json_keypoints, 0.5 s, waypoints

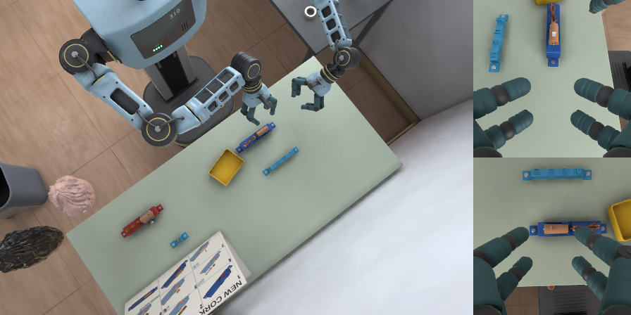R 444 106 151, 47 -4 -88, -5 -100 2, 45, tips 19 -31 131, 19 31 131, -19 30 131, -19 -30 131. L 488 240 119, -3 -71 -70, -100 4 0, 36, tips 19 26 111, 19 -26 111, -19 -26 111, -19 26 111. Base. Camera 625 -145 1221, -11 8 -99, 62 78 0
{"right": {"points": [388.1, 111.2, 256.9, 446.3, 138.7, 150.4, 442.7, 73.4, 151.7], "thumb": [18.6, -30.8, 131.2], "index": [18.6, 30.8, 131.1], "middle": [-18.6, 30.3, 131.1], "ring": [-18.6, -30.4, 131.1]}, "left": {"points": [490.9, 325.6, 203.3, 459.7, 241.5, 118.8, 516.0, 239.5, 118.8], "thumb": [18.6, 26.3, 110.8], "index": [18.6, -26.2, 111.1], "middle": [-18.6, -26.4, 110.8], "ring": [-18.6, 26.4, 111.0]}, "base": [0.0, 0.0, 0.000]}

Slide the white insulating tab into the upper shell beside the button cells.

{"right": {"points": [377.5, 112.3, 264.2, 436.5, 139.5, 158.1, 432.7, 74.1, 159.4], "thumb": [18.6, -30.9, 131.1], "index": [18.6, 30.9, 131.1], "middle": [-18.6, 30.4, 131.0], "ring": [-18.6, -30.6, 131.0]}, "left": {"points": [490.9, 324.6, 203.2, 459.7, 240.7, 118.4, 516.2, 238.7, 118.5], "thumb": [18.6, 26.5, 110.7], "index": [18.6, -26.1, 111.2], "middle": [-18.6, -26.7, 110.7], "ring": [-18.6, 26.7, 111.0]}, "base": [0.5, 0.0, 0.000]}
